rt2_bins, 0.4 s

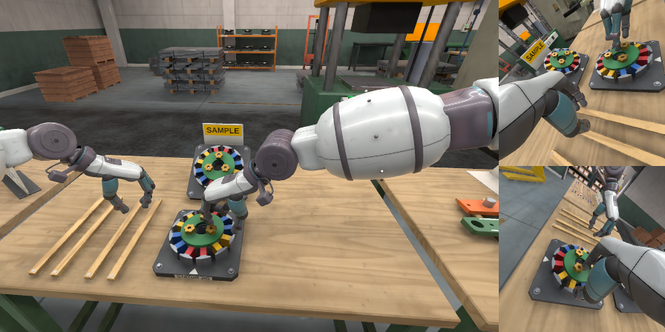R 653 100 81, 1 4 -100, 25 97 4, 27, tips 22 29 153, 21 99 156, 9 55 93. L 720 374 75, 0 -1 -100, -64 77 0, 31, tips 22 -32 153, 34 -83 155, 9 -84 154. Base. Head 4 32. Camera 238 9 520, 85 6 -53, 7 -100 0

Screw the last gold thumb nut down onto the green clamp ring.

0 99 148 128 128 128 128 211 128 128 128 128 126 128 128 128 128 128 128 128 128 128 128 188 128 128 128 128 128 128 128 128 128 128 127 127 128 128
